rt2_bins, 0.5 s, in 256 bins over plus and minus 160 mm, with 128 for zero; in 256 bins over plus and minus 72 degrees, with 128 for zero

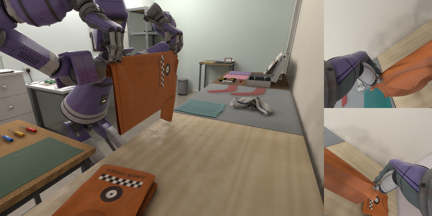R 413 -258 370, 8 -1 -100, 100 0 8, 0, tips 16 37 125, 22 50 126, 2 48 124, -12 47 122. L 414 155 370, 9 0 -100, -100 0 -9, 1, tips 15 -35 125, 21 -51 126, 1 -51 125, -13 -47 122. Base. Camera 839 -703 418, -48 81 -34, 87 50 -2

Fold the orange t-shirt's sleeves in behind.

0 120 128 132 128 127 128 255 128 128 128 128 128 128 128 128 128 128 128 128 119 128 132 128 128 128 255 128 128 128 128 128 128 128 128 128 128 128 128 128 128 128
